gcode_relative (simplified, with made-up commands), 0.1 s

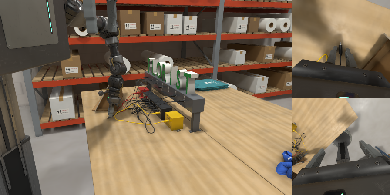R 380 -76 533, 0 0 -100, 0 -100 0, 110. L 118 559 25, -19 -12 -97, -53 85 0, 27. Base. Camera 580 -557 530, -19 93 -32, 98 20 -1

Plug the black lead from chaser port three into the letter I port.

T2 G91 G1 X0.1 Y0.4 Z-2.6
